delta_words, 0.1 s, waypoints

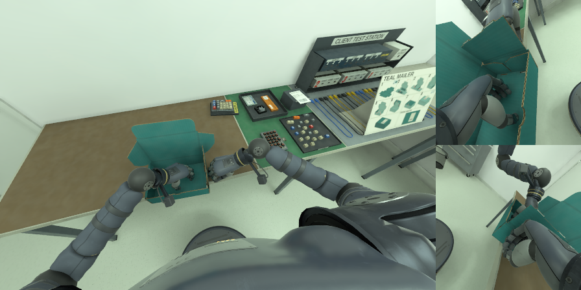R -1 579 244, -24 97 -1, -94 -24 -24, 0, tips 16 41 121, 21 51 123, 4 53 124, -13 58 121, -27 60 109. L -143 607 239, 0 100 1, -69 1 -72, 46, tips 14 -16 125, 21 -77 125, 4 -77 125, -13 -77 121, -27 -80 109. Base. Head -15 54. Camera 1427, 0 81 59, 100 0 0

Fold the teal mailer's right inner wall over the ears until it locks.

R down 11 away 3 tipnear 1 ccw 4 tipright 7 open 1t500501501i501500500m500500501r500500500l500500500 L down 1 tipaway 0 open 1t501499500i500500500m500500500r500500500l500500500 B500500500 E504499
